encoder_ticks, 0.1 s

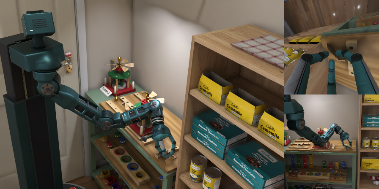R joints -50 44 69 -62 -100 -84, 557 338 64, 48 0 -88, -49 83 -27, 23, tips 0 -18 153, 20 11 154, -16 9 153. Torso joints 543. Base. Camera 1382 -787 1193, -58 65 -50, 73 69 4
1477,2549,2836,1346,912,1094,23,0,-18,153,20,11,154,-16,9,153,543,0,0,2048

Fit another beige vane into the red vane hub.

1504,2502,2960,1407,924,1041,19,0,-18,153,16,9,153,-16,9,153,543,0,0,2048
